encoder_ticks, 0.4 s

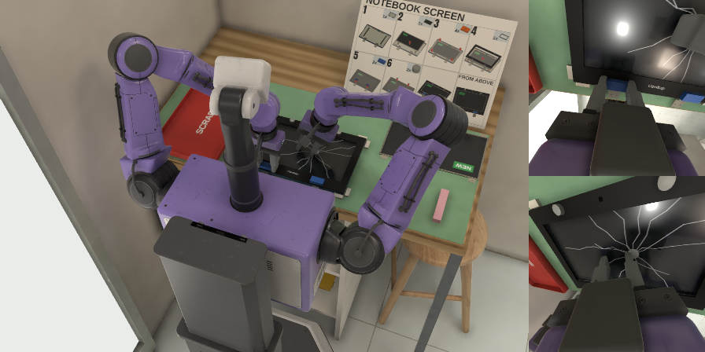R joints 137 20 47 113 -28 -47 71, 422 2 36, 2 34 -94, -2 -94 -34, 29. L joints 157 17 42 131 -23 -57 78, 331 83 40, 0 1 -100, -2 -100 -1, 35. Torso joints 637. Base. Camera -566 -350 1228, 56 28 -78, 38 -92 -6
3607,2271,2584,3336,1729,1516,2852,29,3832,2240,2522,3543,1783,1404,2939,35,637,0,0,2048

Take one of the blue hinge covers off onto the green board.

3594,2266,2578,3332,1719,1529,2846,30,3806,2242,2513,3461,1813,1344,2903,0,636,0,0,2048
